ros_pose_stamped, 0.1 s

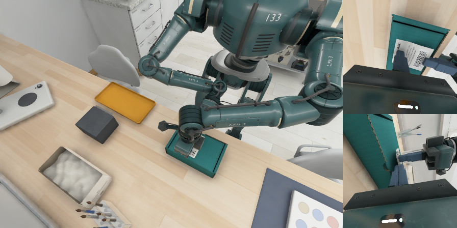R 447 -20 77, 98 1 -20, 20 0 98, 0. L 520 -17 72, 0 0 -100, -100 1 0, 0. Base. Camera 730 66 646, -45 -31 -83, -50 86 -5
right_pose: {position: {x: 0.4470, y: -0.0201, z: 0.0767}, orientation: {x: 0.547, y: 0.549, z: 0.449, w: 0.445}}
right_gripper: {position: 0.0001}
left_pose: {position: {x: 0.5202, y: -0.0172, z: 0.0723}, orientation: {x: 0.705, y: -0.709, z: -0.002, w: 0.000}}
left_gripper: {position: 0.0000}
base: {forward: 0.0000, left: 0.0000, turn_left: 0.000}

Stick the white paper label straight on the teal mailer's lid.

right_pose: {position: {x: 0.4467, y: -0.0200, z: 0.0768}, orientation: {x: 0.546, y: 0.550, z: 0.449, w: 0.445}}
right_gripper: {position: 0.0151}
left_pose: {position: {x: 0.5206, y: -0.0167, z: 0.0690}, orientation: {x: 0.705, y: -0.709, z: -0.003, w: 0.001}}
